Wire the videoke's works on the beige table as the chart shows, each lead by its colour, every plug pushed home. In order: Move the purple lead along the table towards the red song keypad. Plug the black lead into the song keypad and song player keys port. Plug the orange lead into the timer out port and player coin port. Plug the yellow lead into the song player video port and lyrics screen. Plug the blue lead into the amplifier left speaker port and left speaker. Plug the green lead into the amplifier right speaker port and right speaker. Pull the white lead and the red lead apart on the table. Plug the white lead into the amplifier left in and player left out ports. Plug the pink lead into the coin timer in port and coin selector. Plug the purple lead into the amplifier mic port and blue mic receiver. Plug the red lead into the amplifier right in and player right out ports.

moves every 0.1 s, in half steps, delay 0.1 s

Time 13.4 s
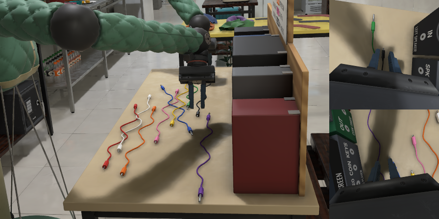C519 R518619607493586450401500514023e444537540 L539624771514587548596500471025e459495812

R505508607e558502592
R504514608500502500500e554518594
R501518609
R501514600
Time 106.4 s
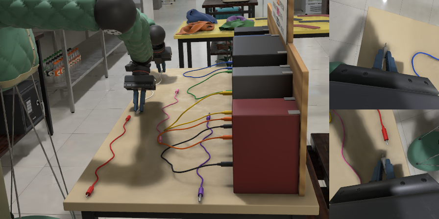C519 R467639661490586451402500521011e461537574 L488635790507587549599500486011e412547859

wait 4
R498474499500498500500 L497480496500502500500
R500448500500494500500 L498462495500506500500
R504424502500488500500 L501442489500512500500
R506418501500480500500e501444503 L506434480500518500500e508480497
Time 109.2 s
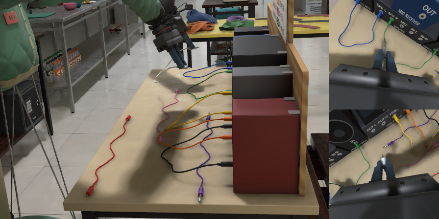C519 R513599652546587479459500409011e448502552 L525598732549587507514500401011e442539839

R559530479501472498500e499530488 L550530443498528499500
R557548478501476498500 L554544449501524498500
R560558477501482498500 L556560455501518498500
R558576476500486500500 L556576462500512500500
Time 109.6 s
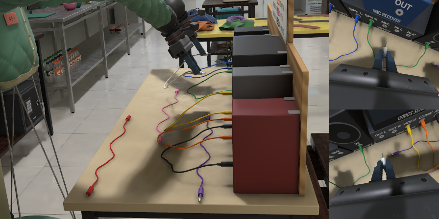C519 R525606647549587488477500403011e448508550 L536606720550587497495500400011e450542830

R558582476500490500500 L556582466498510499500
R555582477500492500500 L553582469498508499500
R542564481501494498500 L539564478501506498500e530536457
R525542486501496498500 L526542484e527520462
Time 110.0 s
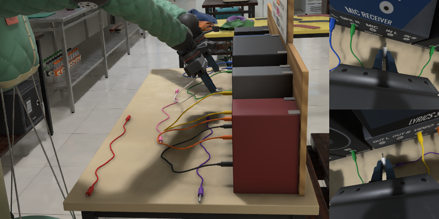C519 R536621643549587491484499401011e450516551 L546621714549587494488499401011e455548824

R513520493 L512520490500502500500
R505510496500498500500 L505510496
R501502498 L501502498
hold
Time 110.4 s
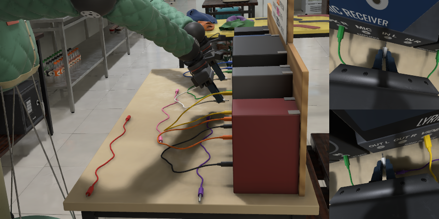C519 R541628641550587493486500401011e451521551 L551628712549587493487500401011e458551820

hold
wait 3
L496496498
R496496500 L496494498
hold
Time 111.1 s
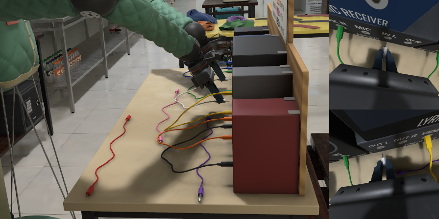C519 R541628641549587493486500401011e451521551 L551628712549587493487500401011e458551820

hold
hold
R508498497502500501500 L505498496501502498500
R518498496503500504500 L512498495
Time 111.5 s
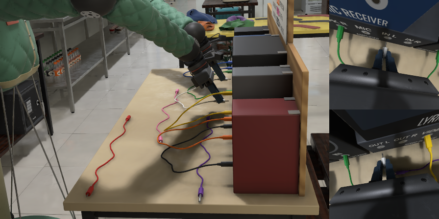C519 R541628641549587493486500401011e451521551 L551628712549587493487500401011e458551820

R522496496e513506523 L519498494
R521496495e513504523 L521496495
R518496496e512512520 L518494496
R516498495 L520494497
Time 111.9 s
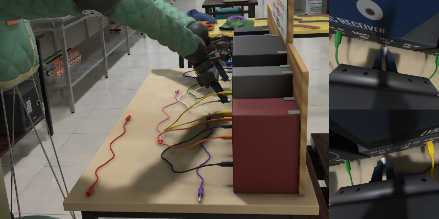C519 R545628641548588494486500401011e452520553 L554628711549587493486500401011e459551818

R519498494 L520498497
R521498495 L520498497
R518498496 L517498498499500497500
R514498496499500497500
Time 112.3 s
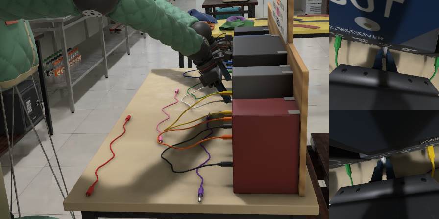C519 R547628641547588494486500401011e452521554 L557628710549587493486500401011e460551816

L508498497
hold
hold
R501498498 L501498498
R496498498499500497512 L496498500499500497512
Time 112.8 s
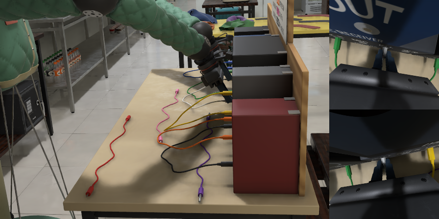C519 R548628640547588494486500401011e453521555 L558628710549587493486500401011e460551816

hold
hold
hold
R491488500 L492488498
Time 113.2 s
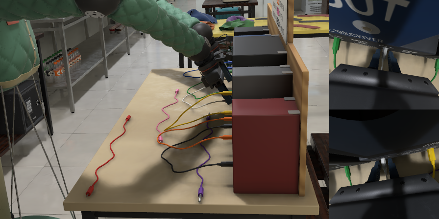C519 R548628640548588493486500401023e453521554 L558628710550586492486500401023e460551817

R484474501 L484474501
R475456500501502498500 L474460502500498500500
R460432495499508497500 L462454503500490500500
R448416486499514497500 L452462504502480501500e503488499
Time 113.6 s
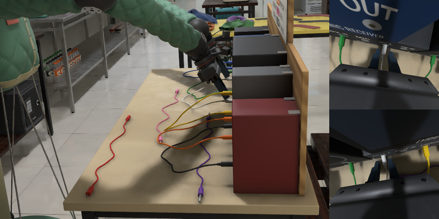C519 R545622641549587493485500401023e451518553 L554623711550586493487499401023e459550818

R443408479499522497500 L448474504502470501500
R440412473500526500500 L448486504500464500500
R442422469500528500500e482458486 L449496502500462500500
R445432471500528500500 L452498504502462501500
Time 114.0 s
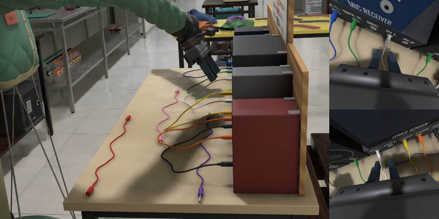C519 R533605636548586485470500404023e446508546 L544619712550586504508499400023e458548820

R450446471499528502500 L455498503502462501500
R452460470499528502500 L455498503500462500500
R456476468499530502500 L458498503500462500500e515512476
R459486467500530500500 L460496504500460500500e516512474
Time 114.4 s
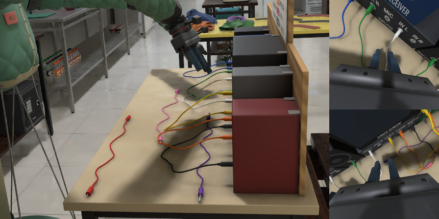C519 R524595631544586476452500412023e441500542 L535619713547586517535499406023e459550818

R460494468500528500500 L462496503502460501500e518514471
R460498468500528500500 L462498503502460501500e517516473
R460498470500528500500 L462496500500462500500
R460498470500528500500 L461496502500462500500
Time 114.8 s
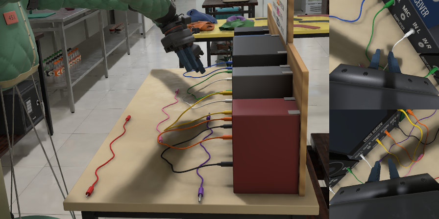C519 R516594625539586468435500424023e439499539 L528619714540587530560500420023e461552815

R460496470499528502500 L460498504502462501500
R460496470499528502500 L460500504502462501500
R460498470500528500500 L461500502501462498500e511518479
R458498469500528500500 L458504503500462500500e510514481
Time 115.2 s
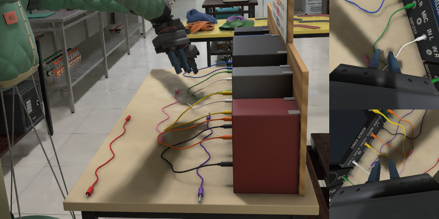C519 R507594618530586460420500440023e436499536 L519619715530586540581500441023e462556811

R458498469500528500500 L456508502500460500500e512504481
R455496469500528500500 L456508502502460501500e516492479
R452498470500528500500 L455512503502460501500e516488479
R454498471500528500500 L455512503500462500500e513486484
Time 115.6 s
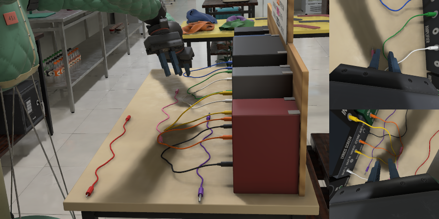C519 R499594612523586455411500455023e433499533 L511621715519586547593500463023e464556810

R458498476500524500500 L461514502500468500500e509496487
R468498483500518500500 L470512502500476500500e505514487
R479496489499512502500 L479508500500484500500e502516492
R488498493499506502500 L488502501499490502500
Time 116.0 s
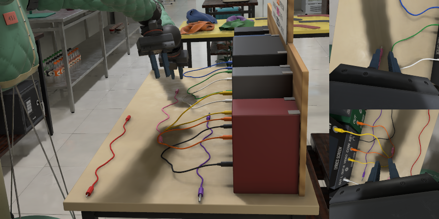C519 R492594608516586452405501469023e431500529 L504624716509586550599500483023e465554808

R495498497500502500500
L497498501
hold
hold
L497514501
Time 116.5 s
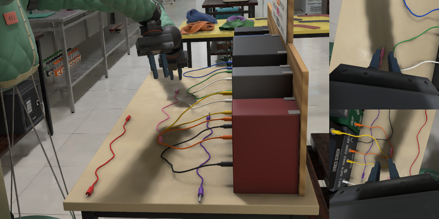C519 R491594608515586452404500470023e430500529 L504625716507587550599500486023e465555808

L496532503501500498500
L496554503
L497560501
L497550501
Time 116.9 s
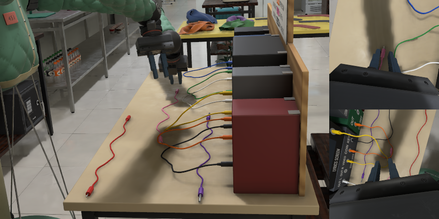C519 R491594608515586452404500470023e430500529 L503633717507586550599500486023e464560807

L499528502e504512488
R496496500
L498500499
hold
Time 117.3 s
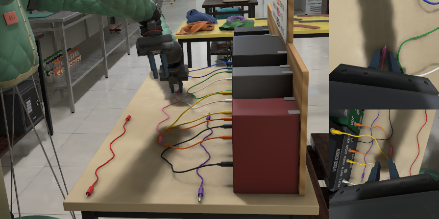C519 R491594608515586452404500470023e430500529 L503639717507586550599500486023e464561807

L498498499500500500477
hold
hold
hold
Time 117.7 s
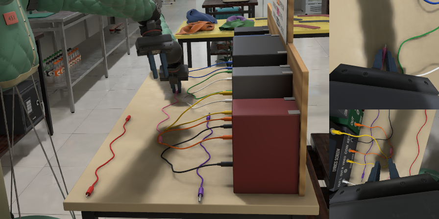C519 R491594608515586452404500470023e430500529 L503639717507586550599500486011e464562807

hold
hold
R499504506500504500500 L498476508
R499510511500506500500 L500454521
R500520521500508500500 L504430536
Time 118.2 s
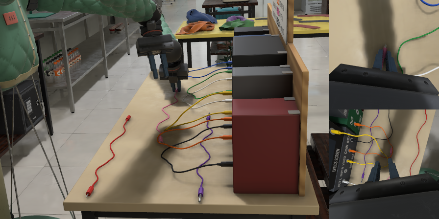C519 R491595609514586452404500472023e432501530 L504635719507586550599500486011e463560809

R499526527500512500500e536520535 L504426548e485462537
R501538537500516500500e545528547 L507444565e476464546
R504548543500520500500e552538552 L510472580e467476553
R504554548500522500500e552548555 L509494586e461490552
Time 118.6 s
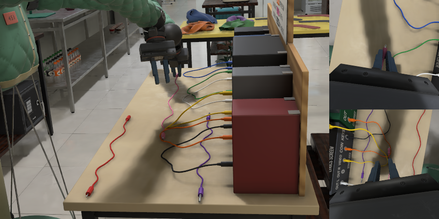C519 R492603616508586450401500483023e439505538 L505624732507586550599500486011e457552820

R503554549500524500500e550548556 L511498587e459490551
R503554549501524498500 L511496587e457490552
R503554547501522498500 L511496587e459486548
R503552547501522498500 L509496586
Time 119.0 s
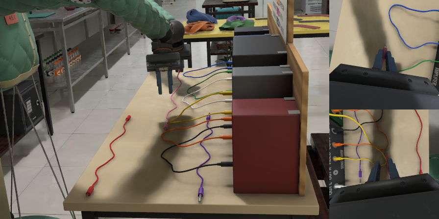C519 R494615626500586450400500500023e448513548 L508624750507586550599500486011e447549832

R502552544500520500500 L507496581
R502540535500516500500 L507494565
R501526523502512501500 L504496543
R500514513503508499500 L501496523
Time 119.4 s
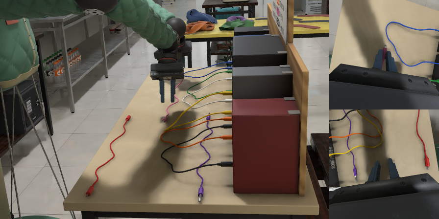C519 R494624634493586450401500512023e453521556 L510624764507586550599500486011e439547840

R500506504 L499496511
R497500501 L498496504
hold
L498496499
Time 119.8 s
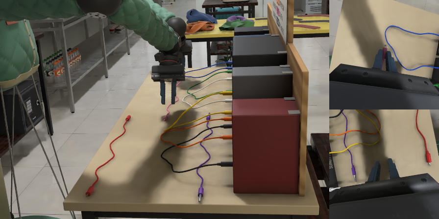C519 R494625635493587451401500514023e454522557 L510624766507586550599500486011e438547841

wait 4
R499498497 L499496497
hold
hold
R496498498
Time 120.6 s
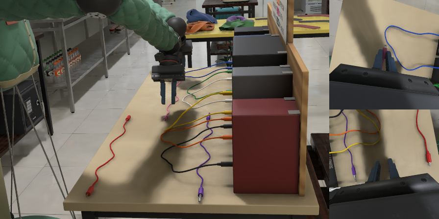C519 R495625635493587451401500514023e454522557 L510624766507586550599500486011e438547841

hold
R492506503500502500500
R486520509500506500500
R482540513500506500500
R482560513500506500500
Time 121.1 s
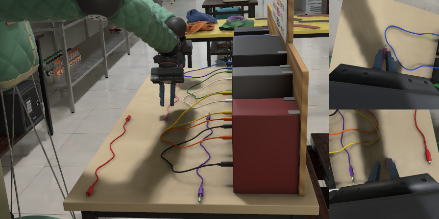C519 R493630636492587451401500517023e455526558 L510624766507586550599500486011e438547841

R486558509
R492540503500502500500
R496516498
R496504498
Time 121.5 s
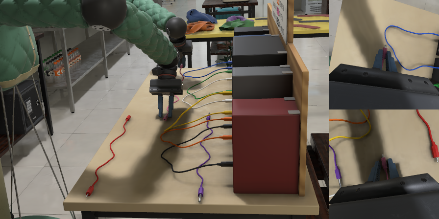C519 R491639638491586451402500519023e456531560 L511624766507586550599500486011e438547841

L496496498
R498498499500500500477
hold
hold
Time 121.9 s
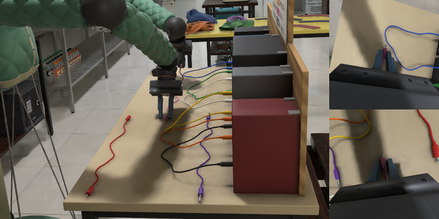C519 R491639638490586451402500519023e456532560 L510624766507586550599500486011e438547841

hold
hold
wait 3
R498474499500498500500 L497496496500502500500
R499448502500494500500e502470505 L497494494500506500500e509502491
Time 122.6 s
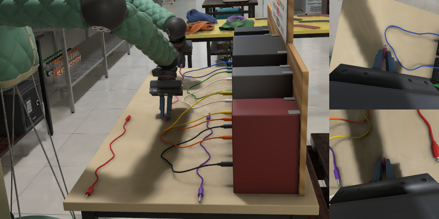C519 R491639638491586451402500519011e456532560 L510624766507586550599500486011e438547841

R496422507501488498500 L493488487500512500500e507496495
R494414511500480500500 L489478478500520500500e507494495
R491420513500472500500 L484462467500528500500e506492497
R489432517500464500500 L479450455500534500500e510484494
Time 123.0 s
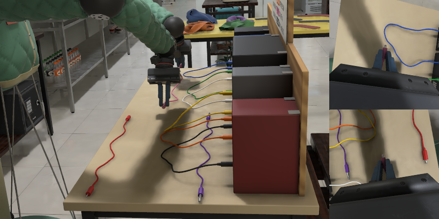C519 R491626639495587450401500510011e455522559 L509623763511586549597500478011e438546841

R486442518500462500500 L476446451500536500500
R488442519500460500500 L475444448500538500500
R488446514500462500500 L477446445500538500500
R489450508500464500500 L481448442500536500500
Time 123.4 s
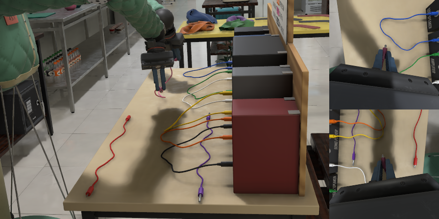C519 R489613643508587451401500484011e454513559 L505613754523586545589500454011e438542841

R494456494500466500500 L485452431500534500500
R500462479500468500500 L488460419500530500500e541488465
R504474462500472500500 L497466408500526500500e555490448
R507482449500476500500 L501468399500524500500e563494436
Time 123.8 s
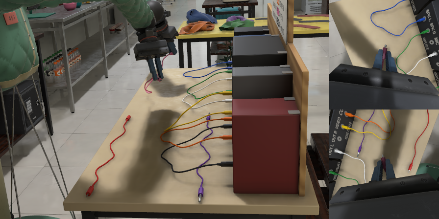C519 R488604642521587455409500458011e449504553 L502603738535586537573500432011e446539835

R511488436500478500500 L504474389500522500500e570496428
R512494430500478500500 L506478386500520500500e572500420
R517490425500480500500 L508474382500520500500e571496413
R514492426500480500500 L506476381500520500500e568502405
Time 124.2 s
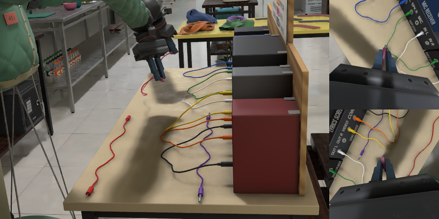C519 R490602631527587458416500445011e442502543 L503598719539586532564500423011e456538824

R512494425500480500500 L508476382500520500500e564502405
R514492426499480497500 L510478383498520499500e559498402
R514494426501480498500 L508478382498520499500e555498400
R513492428500482500500 L507476384498518499500e550496402
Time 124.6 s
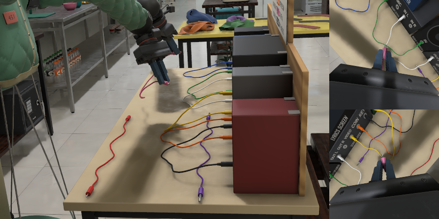C519 R494601615533586462425500434011e432500530 L505594695543587526552500415011e469537805

R511494427500482500500 L507476384500518500500e547496398
R515492429500480500500 L509476385500520500500e542490400
R513494428500480500500e445506450 L508478387498520499500
R515492429498480499500 L509476385498520499500
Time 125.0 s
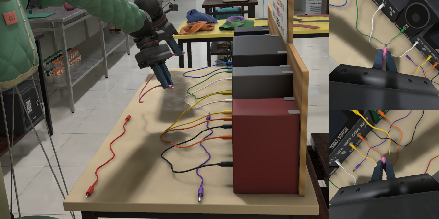C519 R497601600538587468435500424011e419501518 L507590670546587520540500408011e478534785

R514490431498480499500 L508474387498520499500
R513494432500480500500e446534453 L506480386500520500500
R514492431501480498500e440546450 L508478387498520499500
R514494431501482498500e445540458 L507476388498518499500
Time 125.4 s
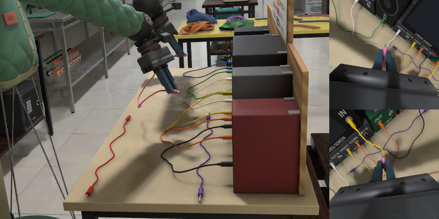C519 R500600585542587473447500415011e405503507 L509586646548587513527500404011e484532764

R514492431500482500500 L507476388498520499500
R514490431500480500500 L507476384498520499500
R514492431498480499500 L508478387498520499500
R514494431498480499500 L510478387500520500500e500488394
